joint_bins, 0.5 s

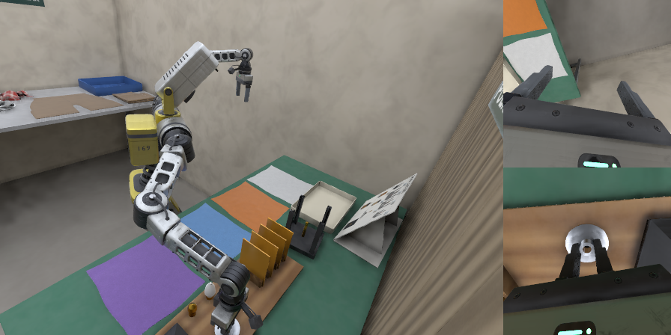R joints 103 120 -112 68 -92 77 2, 83 -720 852, 0 0 -100, -80 -60 0, 23. L joints 145 26 -126 72 -43 101 -145, 453 190 1242, 0 0 -100, 0 100 0, 110. Torso joints 408. Base. Camera -99 -1059 1596, 41 76 -50, 91 -41 13

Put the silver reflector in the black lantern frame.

118 132 160 137 123 151 131 39 128 128 128 128 128 128 128 255 128 128 128 128
